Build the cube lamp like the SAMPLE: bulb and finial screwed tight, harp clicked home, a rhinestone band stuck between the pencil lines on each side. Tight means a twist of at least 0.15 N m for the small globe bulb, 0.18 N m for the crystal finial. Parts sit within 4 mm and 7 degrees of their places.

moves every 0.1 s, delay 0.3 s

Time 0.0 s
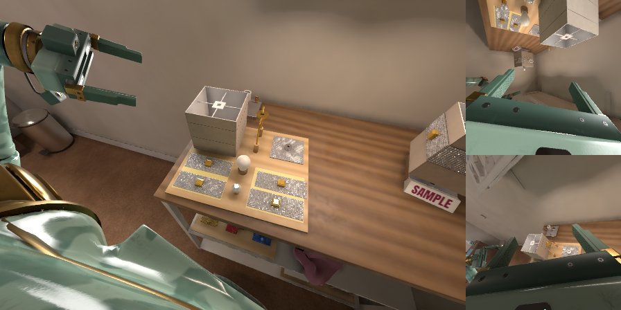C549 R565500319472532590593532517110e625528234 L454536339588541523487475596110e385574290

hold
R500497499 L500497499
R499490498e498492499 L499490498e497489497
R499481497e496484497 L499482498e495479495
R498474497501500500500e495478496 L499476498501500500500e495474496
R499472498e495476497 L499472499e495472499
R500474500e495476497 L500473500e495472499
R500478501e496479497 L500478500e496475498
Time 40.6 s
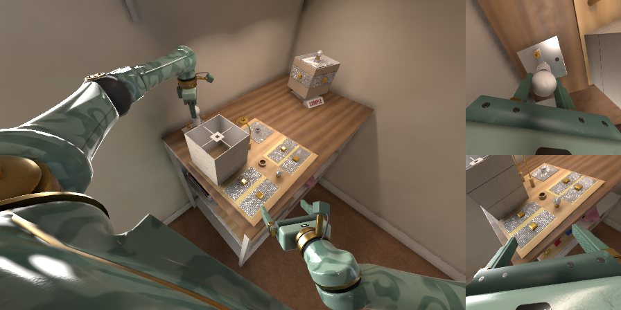C549 R538616306486558581598500518110e614571241 L458609409501600501510501400042e431549342

hold
hold
L501499499500500500500
hold
hold
hold
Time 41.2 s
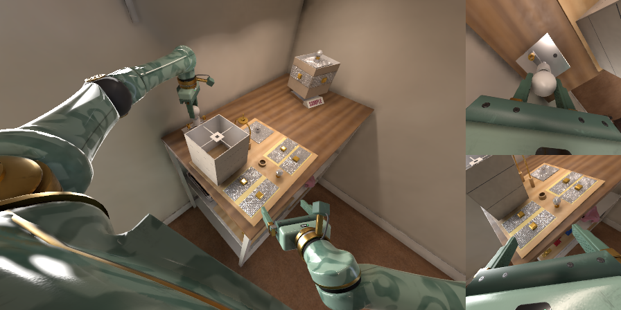C549 R538616306486558580598500518110e614571241 L458609409501600501487501401042e431549341

L500499499500500500500
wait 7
L500499499500500500513
hold
hold
hold
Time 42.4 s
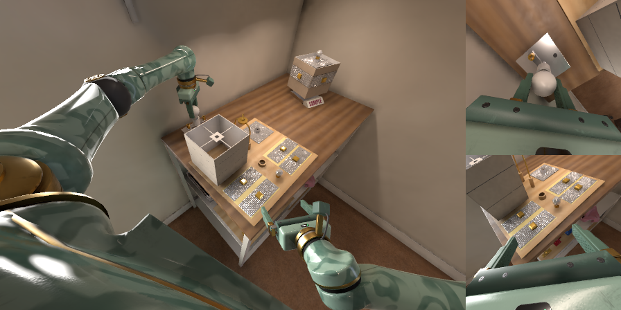C549 R537616306485558580598500518110e613571241 L457609409501600501486501401042e430549341

L500500500500498500500
L502500500500486499500
L505500499500473499500
L504499499500460500500
L502499500500451500500
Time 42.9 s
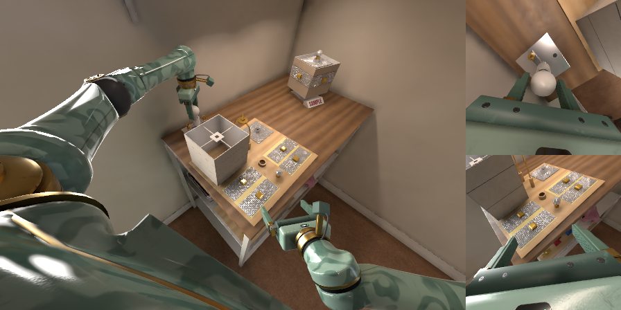C549 R537616306485558580598500518110e613571241 L457609409501600501487501401055e430549341

L500499500500447500500
L500500499500445500500
L500499499500444500500
L500499500500445499500e499494501
L499500500500445499500
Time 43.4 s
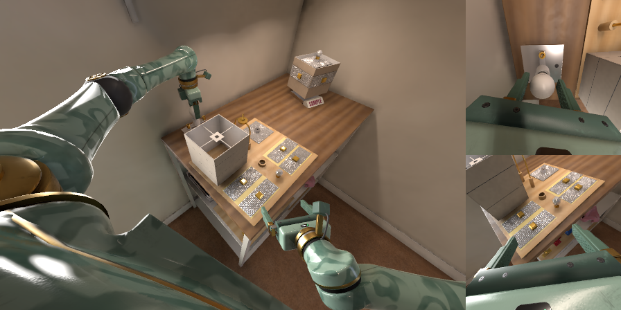C549 R537616306485558580598500518110e613571241 L459609409501600501558500418055e431549342

L499499499500445500500
L500499499500445500500
L500499500500445500500
L500499500500444499500
L500500499500445499500
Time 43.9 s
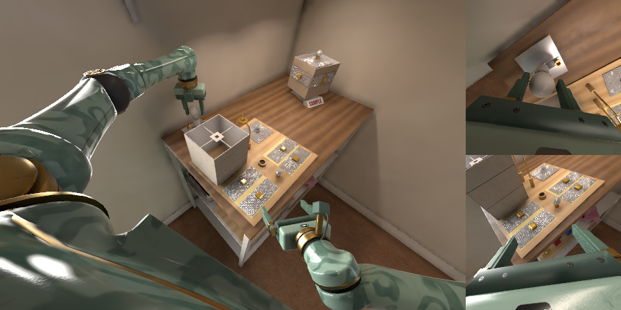C549 R537616306485558580598500518110e614571241 L459609409502600501600498508055e431547342

L499500499500448500500
L500499500500453500500e501494501
L500499500500463500500
L500499500500474500460
L500500499500486500460
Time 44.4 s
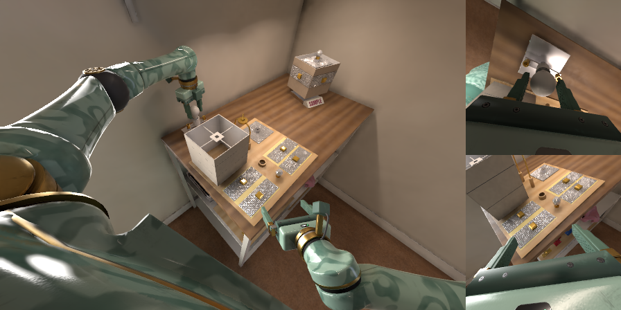C549 R537616306485558580598500518110e614571241 L459609409502600501546498589055e431546342

L500499500500495500460
L500500500500499500490
L500500500500500500490
L500500500500501500490
hold
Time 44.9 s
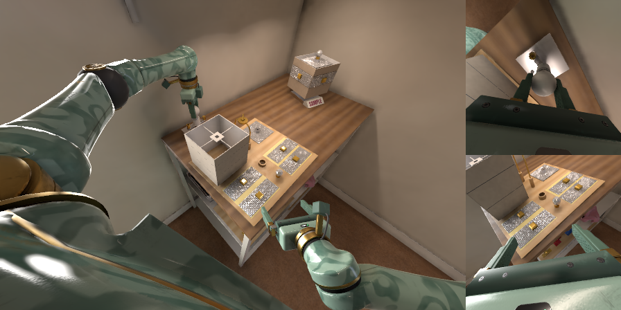C549 R537616306485558580598500518110e614571241 L459609409501600501506499600041e431544342

L500500500500500500500
hold
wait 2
L500500500500514500500
L500500500500530500500
L500500500500542500500
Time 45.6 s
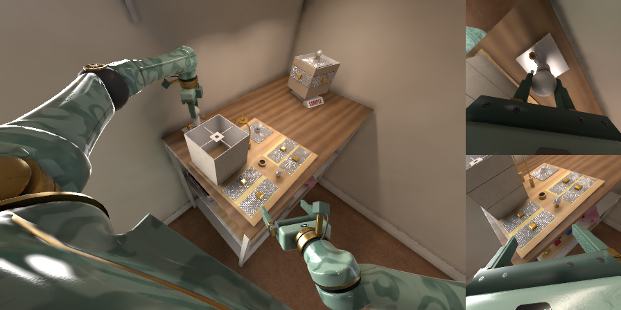C549 R537616306485558581598500518110e613571241 L459609409501600501506499600041e431544342

L500500500500550500500
L500500500500556500500
L500500501500556500500
L501500501500556500500
L501500501500555500500e501500500
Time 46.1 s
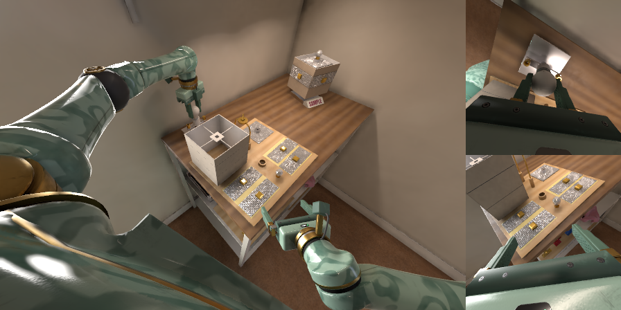C549 R537616306485557581598500518110e614571241 L459609409502600501559498581041e431546342

L501500502500550500500
L502500502501542500500
L502500502501535500500
L502500501501530500500
L503500501501529500500
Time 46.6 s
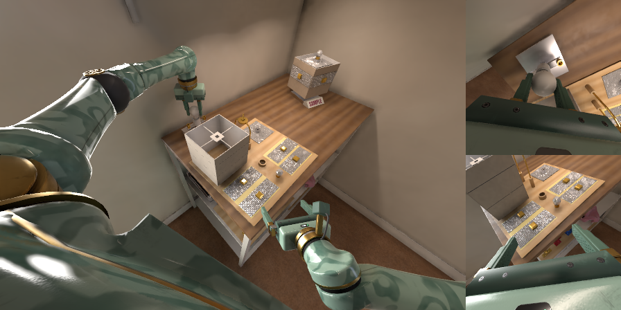C549 R537616306486557581598500518110e614571241 L458609409501600501600499494041e431547342

L503500501500528500500
L504500501500526500500
L504500500501522500500
L504500500501513499500
hold
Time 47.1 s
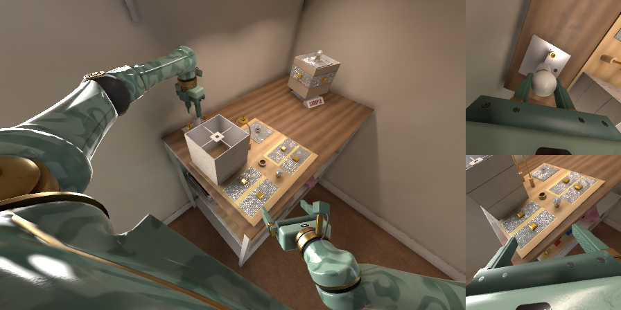C549 R538615306486558580598500518110e614571241 L458609409501600501581499442041e431548342

hold
L504500499500506500500
L504500499500510500500
hold
hold
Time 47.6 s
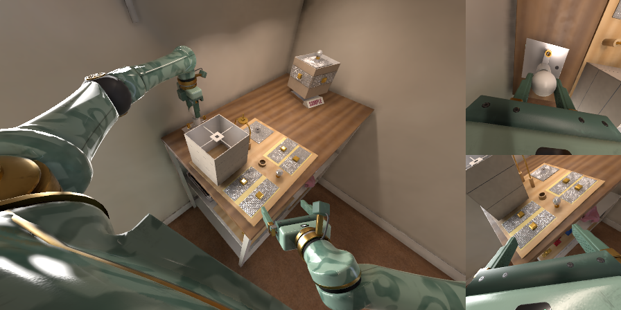C549 R537616306486558580598500518110e614571241 L458609409502600501568500427041e431548342

hold
L501499500500500500500
hold
hold
hold
L500500500
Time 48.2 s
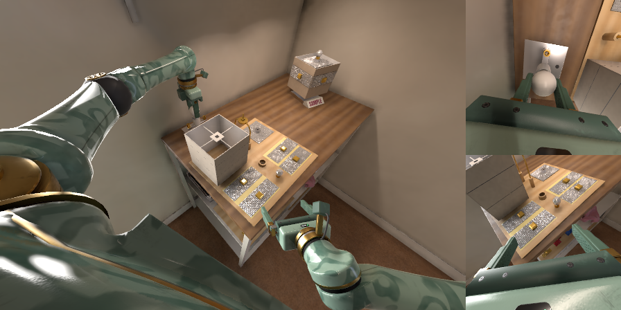C549 R537616306486558580598500518110e614571241 L458609409501600501563500422041e431548342

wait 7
L500500500500500500529
hold
hold
hold
hold
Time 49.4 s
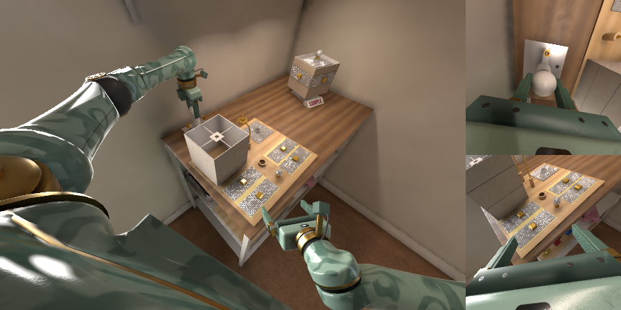C549 R537616306485558580598500518110e613571241 L458609409501600501563500422059e431549342

hold
L502488499501502500500
L504476499
L506469497500502500500
L510467495499503501500
L520469489499507503500
L533473483499512504497
